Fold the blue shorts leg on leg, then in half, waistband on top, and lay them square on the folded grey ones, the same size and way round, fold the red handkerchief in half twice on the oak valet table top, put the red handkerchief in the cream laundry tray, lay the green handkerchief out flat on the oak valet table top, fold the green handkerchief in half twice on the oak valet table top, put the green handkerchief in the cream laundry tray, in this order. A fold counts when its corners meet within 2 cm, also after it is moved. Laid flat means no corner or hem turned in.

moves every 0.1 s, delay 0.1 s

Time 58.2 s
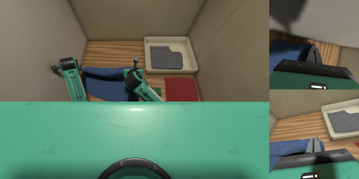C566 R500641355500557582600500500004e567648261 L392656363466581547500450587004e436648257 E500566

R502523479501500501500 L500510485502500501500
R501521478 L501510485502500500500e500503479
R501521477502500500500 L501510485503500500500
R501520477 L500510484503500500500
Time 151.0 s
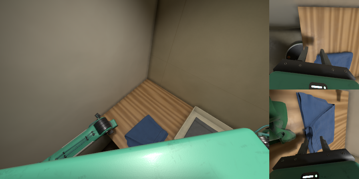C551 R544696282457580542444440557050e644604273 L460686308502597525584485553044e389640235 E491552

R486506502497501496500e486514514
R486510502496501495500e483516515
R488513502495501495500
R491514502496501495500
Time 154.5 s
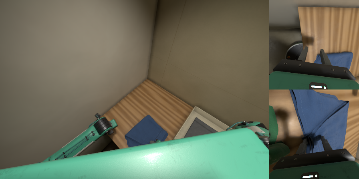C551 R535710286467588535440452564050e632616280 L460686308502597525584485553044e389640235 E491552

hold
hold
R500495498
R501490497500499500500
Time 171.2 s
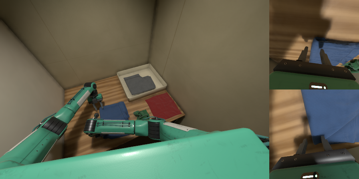C551 R441700303503600509595495530050e532636292 L425699354517590460595495530044e403624287 E491552

hold
hold
Re499496507 L501499499
Re499492514
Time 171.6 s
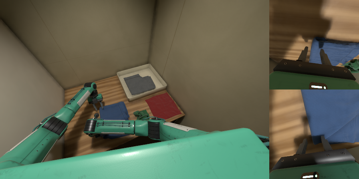C551 R441700303503600509595495530050e532636292 L425699354517590460595495530044e403624287 E491552

R501499500501501500493e499489517
R502500500e498491512 L501500499500500499500
R501502500502500499500 L501502499500500498500
R501504500503499498500 L501504498501500496500
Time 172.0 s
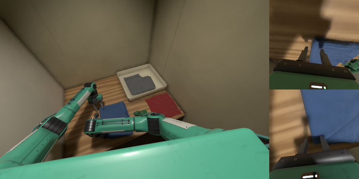C551 R441700303503599510595494529043e531633298 L425700354518590460595494530044e403624287 E491552

R501505499505499498500 L500506498502500495500
R501506500506500497500 L499507498502499494500
R501507500506500497500e491495501 L501507499502500494500
R501505500504500498500e491493505 L502506499502500495500
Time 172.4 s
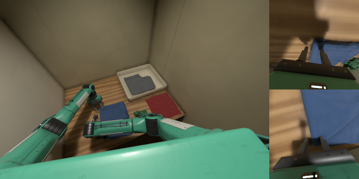C551 R441704303507598518595487529043e528632297 L425703354526589462594485530044e403625286 E491552

R501503501503500499500e493493506 L501504499502500497500
R502501500502500499500e495496503
R502500499e497498502
L502499499500500500500
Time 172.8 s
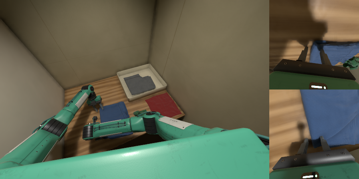C551 R441705303509597521594485529043e526630298 L425704354529589464594481529044e403625285 E491552

hold
hold
hold
R501501499 L501500499
R501503499 L501501499500500499500
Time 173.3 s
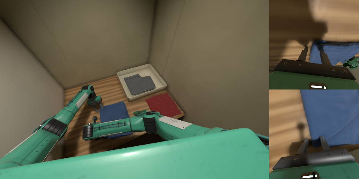C551 R441705303509597521594485529043e526630299 L425704354529588463594481529044e403625285 E491552

R501503499 L501502500
R501503499e497496503 L501502500
R501503500 L501502499
R501503500 L501502498
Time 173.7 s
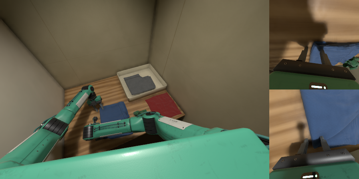C551 R441706303509597521594485529043e526629299 L425706354530588463594480529044e404625286 E491552

R501502499e498498502 L501502499
R501502499e497495504 L501502499
R501499499e500501498 L501498499
hold
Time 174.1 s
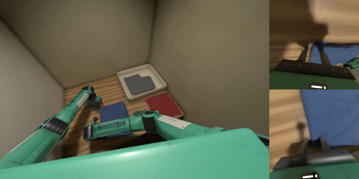C551 R441707304509597521594485529043e525629300 L424707354530588463594481530043e404625287 E491552

hold
hold
hold
hold
R502500500499500499495 L502499499501500500494
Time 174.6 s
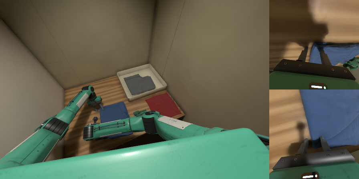C551 R441707303509597521594485529043e526629299 L425706354530588463594480529044e404625286 E491552

R503501500499499499490 L503500500501500499489
R504500500500500499500 L504500500501500497500
R504500500501500499494e498495505 L504499500501500497495
R504500501501500498500 L504499499501500497500
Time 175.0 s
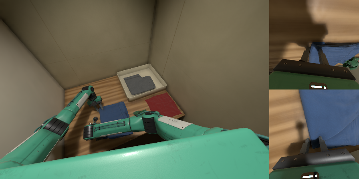C551 R442707303511597520594483530028e525629300 L426707354532588465593477529028e404625286 E491552

R503500501501500498495 L504500500501500497495
R504500500 L504500500501500497500
R504500501500500499497 L504499500501500497496
R504500501500500499500 L504499500501500498500
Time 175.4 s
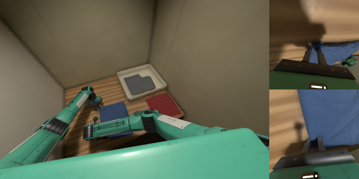C551 R443707304513597521594481530022e525628300 L427707355536587466592473529021e405626286 E491552

R504500500 L503499500501500498500
R503501500
L502499499
hold
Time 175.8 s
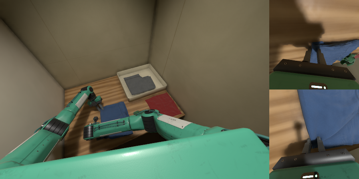C551 R443707304514597521593480530022e525628300 L427707355538586466591470529021e405626286 E491552

hold
R502500500501500499490 L501500499500500500479
R503500500501500499490e497497502 L502500499501500499500
R504501500501500499492e497495505 L503499499501500498500
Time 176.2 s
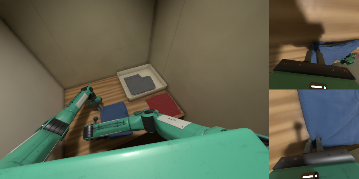C551 R443707304514596522593479530013e525628300 L427706355539586466591470528011e405626286 E491552

R504501500501500499493
L503501499500500499500
R503501500
R503501500 L503501499
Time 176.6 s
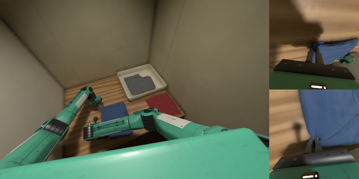C551 R444707304515596523593478529008e524626302 L428706355541585467590468528010e405626286 E491552

hold
hold
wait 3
R504495500500501499500 L504496500
R507489502 L507490501500499501500
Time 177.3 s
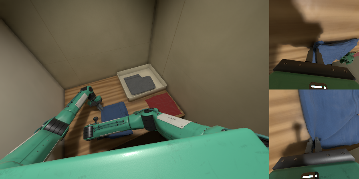C551 R445706305516596523593478529008e525626302 L428705355541585467590468528009e405626286 E491552

R508483503500500499500 L509483502
R510478504501500498500 L511478503500500502500
R512476504501500498500 L513477504499500502500
R514476506500500498500 L514477506499500502500
